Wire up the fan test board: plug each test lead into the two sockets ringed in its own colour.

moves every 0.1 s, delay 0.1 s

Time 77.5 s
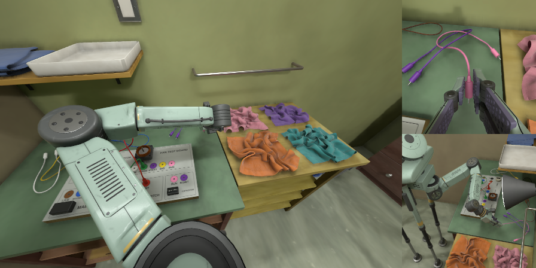C543 R504611381479571567595500530013e434553305

B495491505
B493483510
B490476513
B488471517
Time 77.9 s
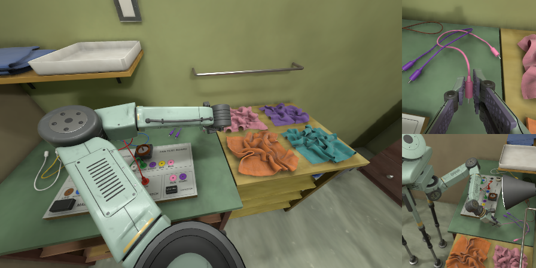C543 R504611381479571567595500530013e435553304

B486466519
B484462522
B483459523
B482457525
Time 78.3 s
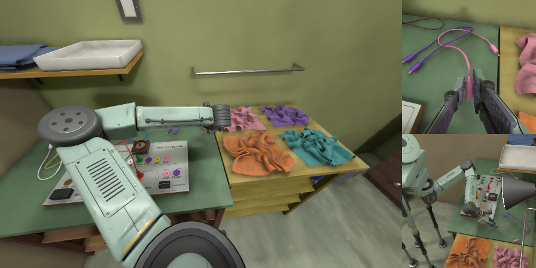C543 R504611381479571567595500530013e434553305

B482457525
B482458524
B483460523
B485463521
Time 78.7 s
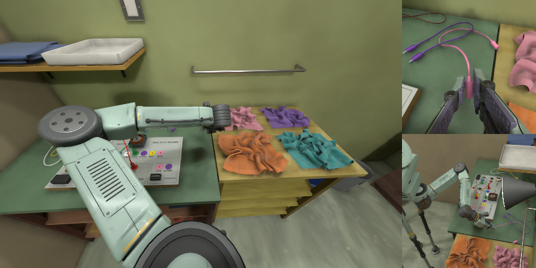C543 R504611381479571567595500530013e435553304

B487467519
R500500500 B489473515
B491480512
B494487508
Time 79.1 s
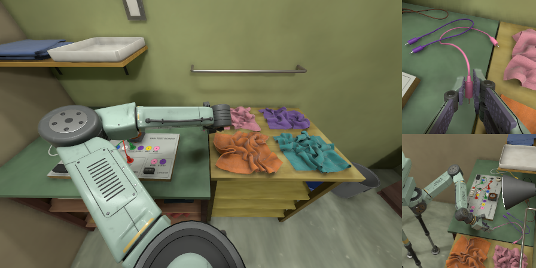C543 R503611381479571567595500530013e434553304

B497493504
hold
hold
hold
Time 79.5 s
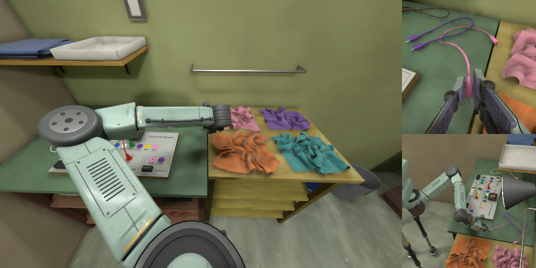C543 R504611381479571567595500530013e434553305

hold
hold
R494497496
R487495490500501500500
R480494480501504500500
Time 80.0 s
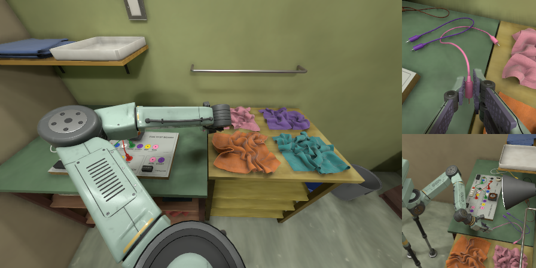C543 R503611380479571567595500530013e433553304

R475496473503509501500
R468499466502517500500
R462500463502523500500
R451496469506522500500e459523388
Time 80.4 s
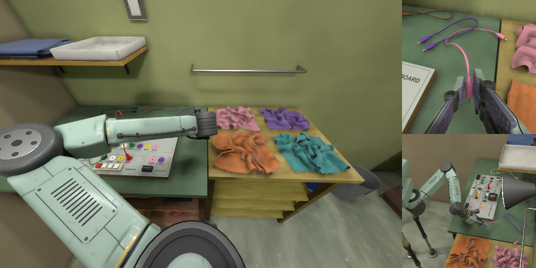C543 R493609370487570571598500517013e421554286

R443490480510518500500
R438486491513513499500
R437485497514508499500
R438489499513504499500
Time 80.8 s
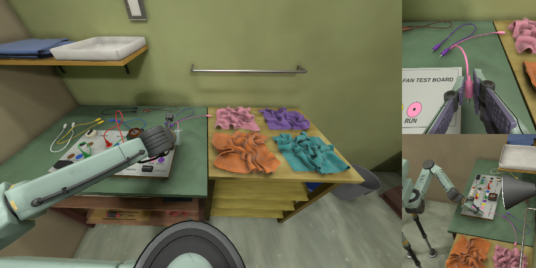C543 R468605360509558581599499489013e410567234

R442496501511502499500
R460512501507500499500
R479525500
R493527500
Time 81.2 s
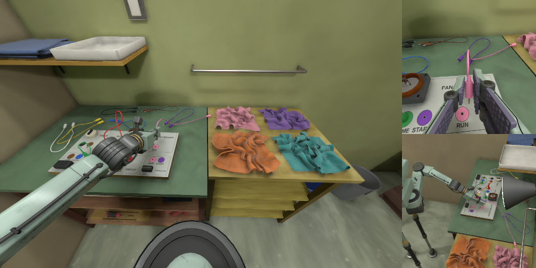C543 R448605360512547587599500487013e412571221

R498520500
R500510500
R500504500
hold
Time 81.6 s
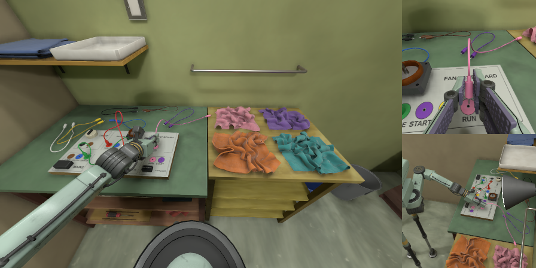C543 R446613360511547588599500487013e412578221

hold
R500502499
R499504498
R499505499
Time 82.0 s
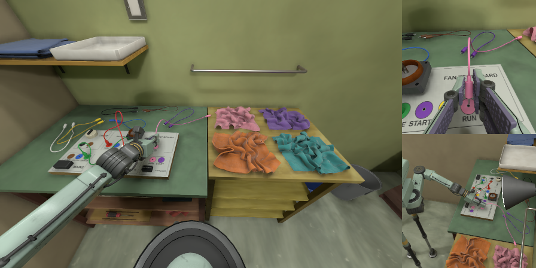C543 R446614360511547587599500487013e412578221

R500505500
hold
R500502500
R500501499496500501500
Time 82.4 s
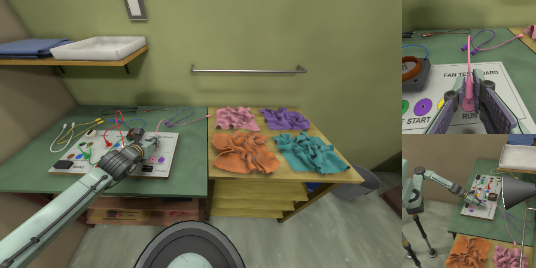C543 R446615360511547587599500487013e412580220

R500499498492500501500
R500498498488500502500
R500498497486500502500
R499498497485500502500
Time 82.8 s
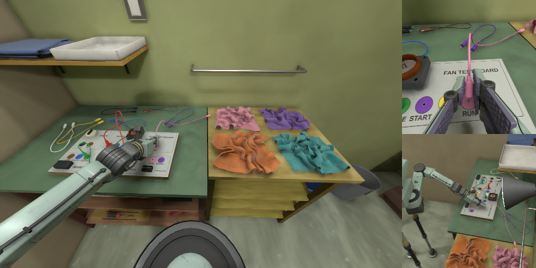C543 R446615360511555583599500487013e412570224

R499499497485500502500
R499499497485500502500e503478519
R499500497485500502500e498496519
R500500497487500502500e495507517
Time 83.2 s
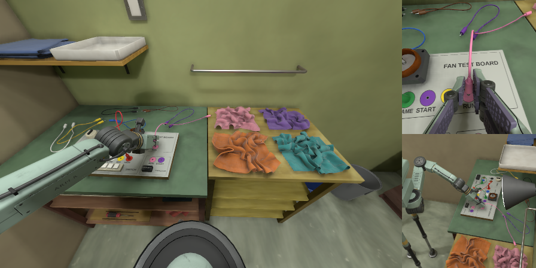C543 R446614358509572569599500487013e414553231

R500501498490500502500e495509514
R500501499494500501500
hold
hold
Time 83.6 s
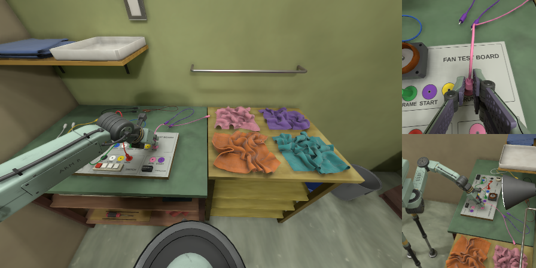C543 R446614357507582557599500487012e412556237

R499501500501500500490
R499501499504500499500
R498501498507500498500
R498502497509500497500
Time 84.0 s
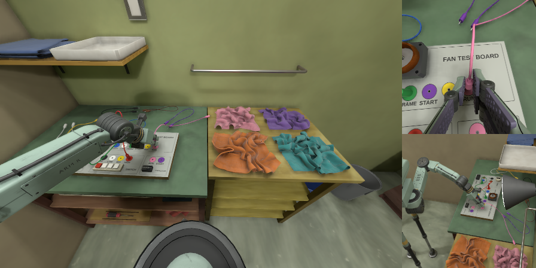C543 R446614357508581559599500487012e412557236

R498502497509500497500
R498502496509500497500
R498502497509500497500
R499504498
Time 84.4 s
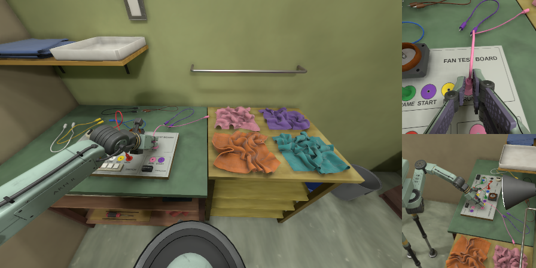C543 R445614356511572569599497487011e412564228

R499506500
R499508500500500500500
R499507500
R499509500
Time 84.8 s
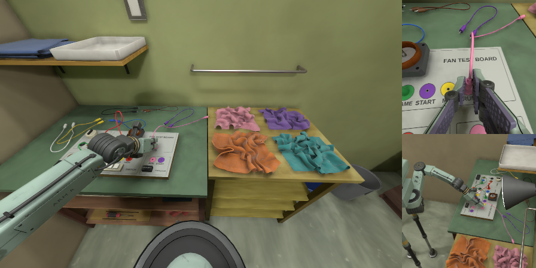C543 R445615355513568572599496486011e412569224

R499511501
R499512501
R499511501
R499513501
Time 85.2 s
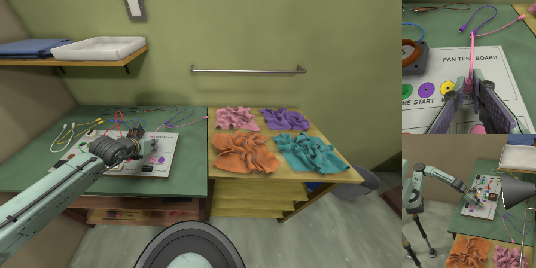C543 R445617355513567573599496486011e411571224

R499516501
R499518501
R500502501500500500500
R499502501497500500500
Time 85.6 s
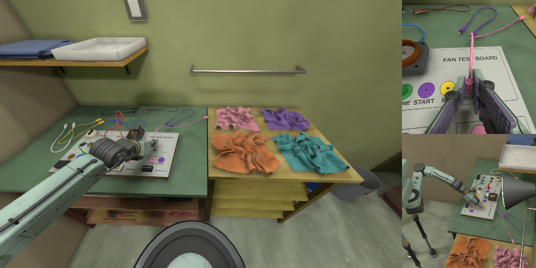C543 R445617356513565574599496486011e411572224

hold
hold
hold
R500502501
R500502501500499501515
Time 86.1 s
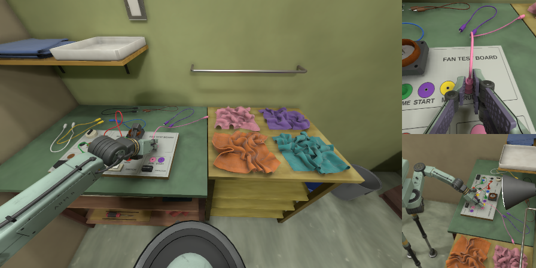C543 R445617355514567573599495486011e411571224

R499501501499499501500
R499499501
R500497501
R500497500
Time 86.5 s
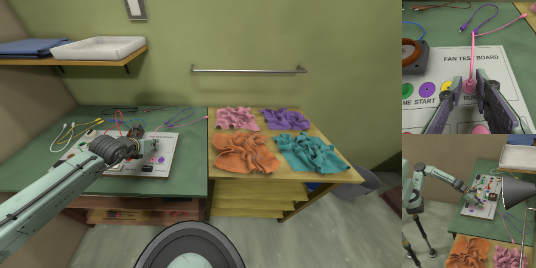C543 R445616355513568572599496487026e412570224

R500495497
R499490492
R498481484502500500500
R497473479504500500500e511495469
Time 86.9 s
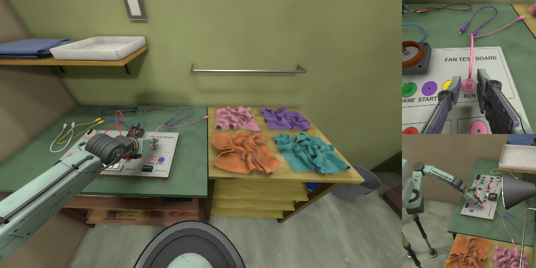C543 R445613353512568572599496487026e412569223

R500469485506493500500e511487474
R506470499508483500500e506480494
R511478512505474500500e493489528
R513486520499467500500e484486565
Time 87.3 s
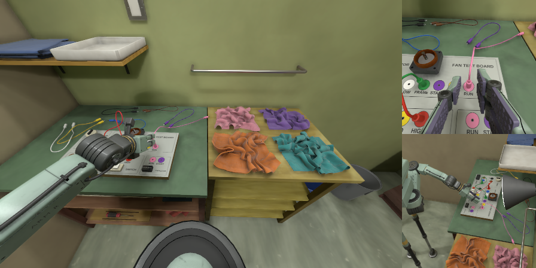C543 R446601349500561579600497502026e416564214

R511492525495464499500
R511493526493463498500e501461601
R511494525491463497500e510472604
R510496524490463495500e520480598
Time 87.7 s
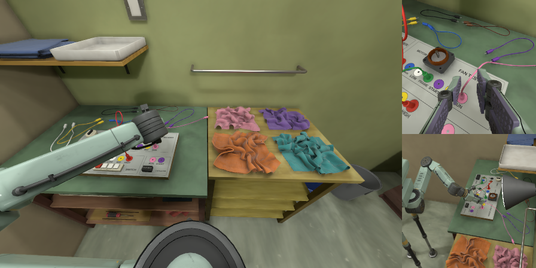C543 R450597359464567565586497550026e412554246

R509499524490463493500e528482586
R509498523491463493500
R508499522493465492500
R507500522494465491500e532496552
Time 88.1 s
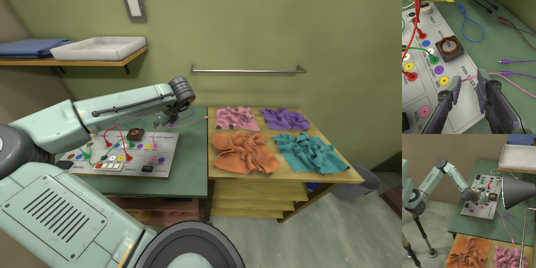C543 R454596370445579528545500589026e425547288

R505500522496464490500e532497545
R505499521497464490500e529502539
R503500520499464489500e525510536
R502502519500465490500e521513530
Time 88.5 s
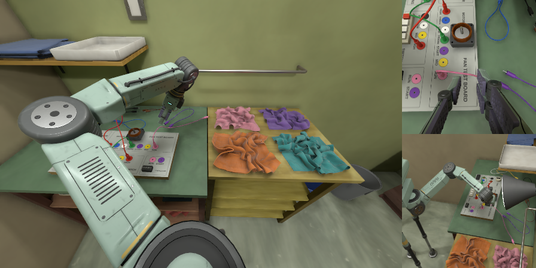C543 R456596378450587499500502600026e435546302

R501502519502465490500e519512525
R501502518503465491500e519504519
R500502516504465492500e517501514
R500501516505464492500e514503512
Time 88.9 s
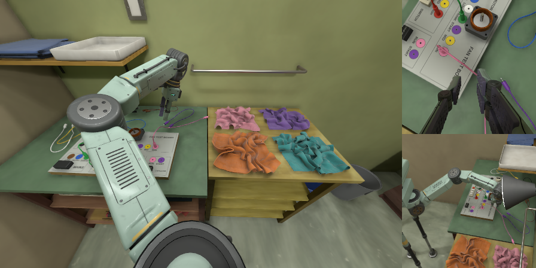C543 R457597386471593479446503584026e445550314

R499502515507463493500
R499503514507465494500
R499503513507465496500
R499503513508464497500
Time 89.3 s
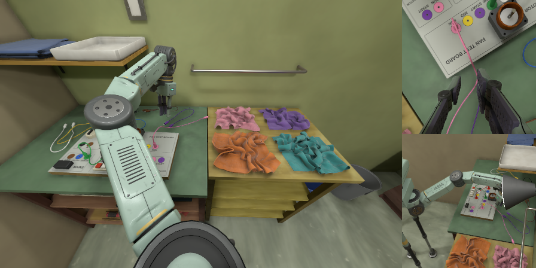C543 R457598392492597478412503547026e448554317

R499504512508463498500e494502496
R498504510508464498500e490501493
R498504510507463500500e491499492
R498505509507464501500
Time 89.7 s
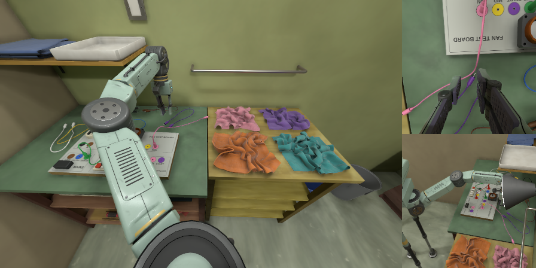C543 R456600396503599487400502496026e445555316

R499505509506463502500
R499505509505463502500
R499505509504463502500
R498505508503463502500
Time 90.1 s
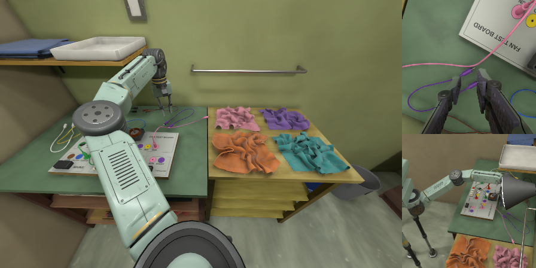C543 R456602400504600497416502446026e442555314

R497505508503463502500
R497506508502463502500
R497507507500463502500e505498503
R497507507500463501500e506497504
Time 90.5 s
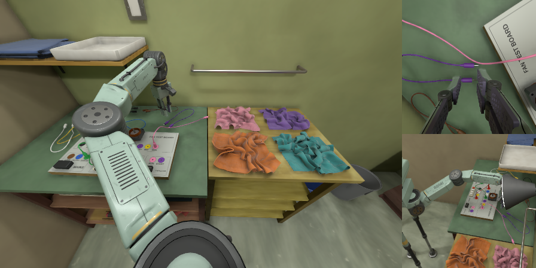C543 R455604403502600501449502414026e442556314

R497507507500462501500
R496507507500463501500
R495508507500463501500
R495508506500462501500e506501505
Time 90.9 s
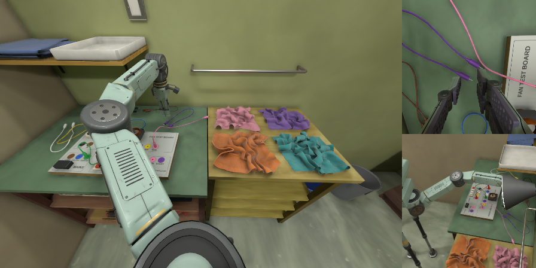C543 R453607406499600501507501400026e445556316

R496509506500462500500e506501505
R496508506500463500500e506502506
R496510506500465500500e505505506
R496510507500465501500e507505507
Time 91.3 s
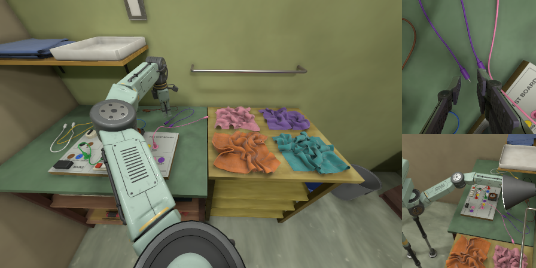C543 R451610408499600500551501414026e447557318

R496510507500469500500e507506507
R498509506500475500500e507505506
R498510505500482500500
R499510505500489501500
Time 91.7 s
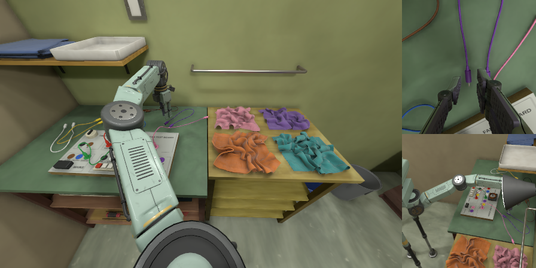C543 R450615411499600499581501442026e450559321

R500508503500495500500
R500504501500498500500
R499500500
hold
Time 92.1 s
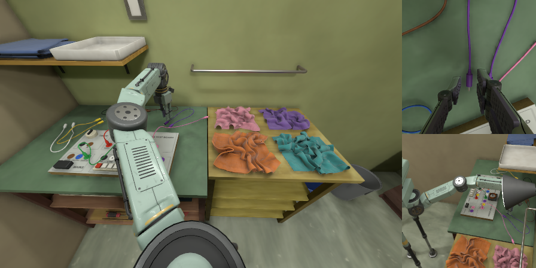C543 R450617412499600499586501448026e451561322

R501500500500500500494
R501504500501501500500
R501509500
R500514500500502499500
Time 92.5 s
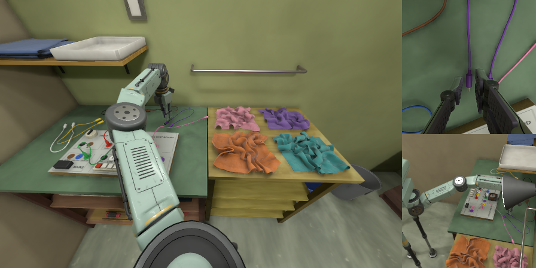C543 R450618412498600500585501448020e451561322

R501518500500502499500
R500517500
R500512500
R500507499
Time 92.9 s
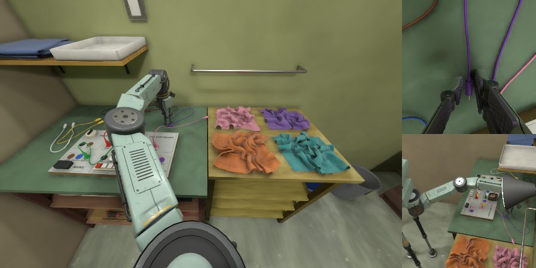C543 R450625412499600500584501446020e449565322

hold
hold
hold
R500500501500500499491
hold
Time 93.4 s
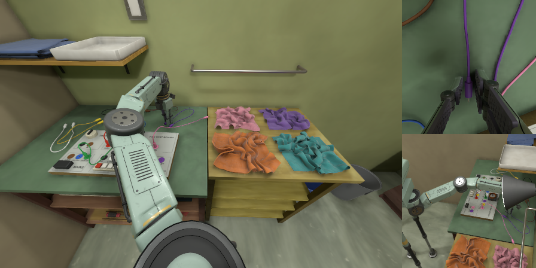C543 R450626412499600500584501446020e448565321

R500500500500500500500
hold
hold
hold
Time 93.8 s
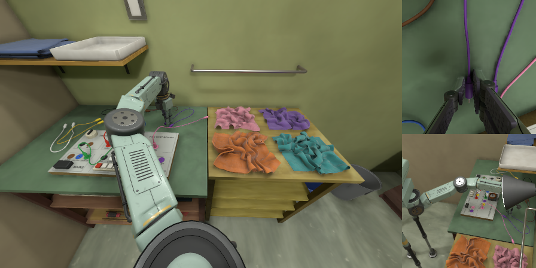C543 R450626412500600500584500446013e448565321

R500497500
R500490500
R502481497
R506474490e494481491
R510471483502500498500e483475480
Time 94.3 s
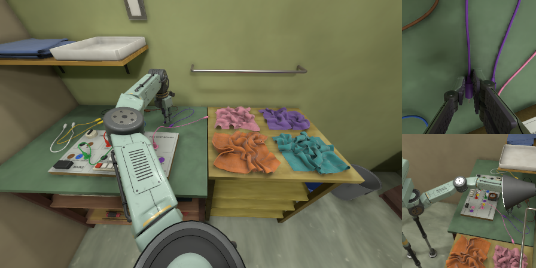C543 R450622412500600500584500446013e448564321

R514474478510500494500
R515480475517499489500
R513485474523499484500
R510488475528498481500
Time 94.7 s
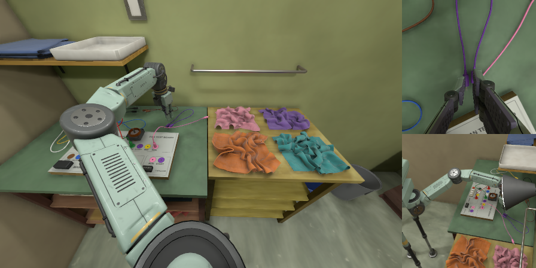C543 R455612404507599513585501447011e435554307

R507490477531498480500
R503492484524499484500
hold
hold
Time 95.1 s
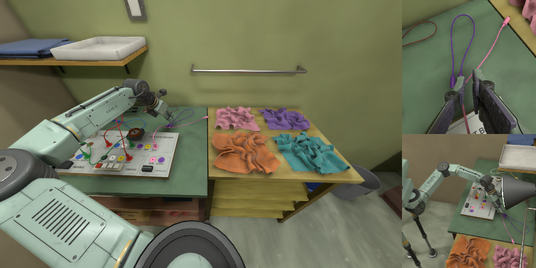C543 R459608394528583549586501449011e416561278

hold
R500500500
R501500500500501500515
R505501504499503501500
